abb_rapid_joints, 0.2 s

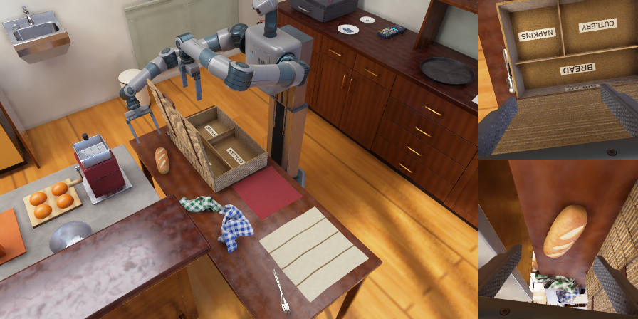R joints 73 31 -78 58 116 -70 -65, 755 -147 127, -2 66 -75, -99 10 11, 111. L joints 113 14 -89 99 -68 92 -94, 522 -25 398, 0 0 -100, 0 100 0, 128. Torso joints 795. Base. Camera 1159 1315 1403, -39 -58 -71, -82 57 -1
T_ROB_R: MoveAbsJ [73.1,31.1,-78.5,57.7,116.2,-69.7,-65.3], vmax, fine, tool0;
T_ROB_R: g_MoveTo 111.0;
T_ROB_L: MoveAbsJ [112.6,13.6,-89.4,99.0,-67.6,92.3,-94.0], vmax, fine, tool0;
T_ROB_L: g_MoveTo 128.0;
Set_torso [794.6];
Set_base [0.0,0.0,0.0];

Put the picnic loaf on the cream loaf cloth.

T_ROB_R: MoveAbsJ [70.5,28.4,-79.3,57.5,114.9,-65.8,-64.9], vmax, fine, tool0;
